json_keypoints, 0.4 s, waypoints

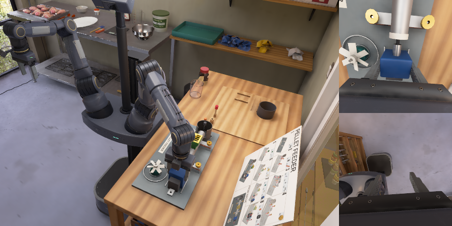R 301 -338 250, 0 0 -100, 0 -100 0, 70. L 374 528 68, 1 -1 -100, 0 100 -1, 66. Base. Camera 993 742 910, -72 -31 -62, -44 90 5
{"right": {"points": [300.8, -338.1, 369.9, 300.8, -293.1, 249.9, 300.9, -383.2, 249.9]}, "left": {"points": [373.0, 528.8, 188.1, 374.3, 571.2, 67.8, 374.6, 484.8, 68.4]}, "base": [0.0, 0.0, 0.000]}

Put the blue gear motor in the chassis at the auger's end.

{"right": {"points": [300.8, -338.5, 369.9, 300.8, -293.4, 249.9, 300.9, -383.5, 249.8]}, "left": {"points": [366.5, 528.8, 189.0, 367.9, 565.9, 68.7, 368.2, 489.5, 69.4]}}
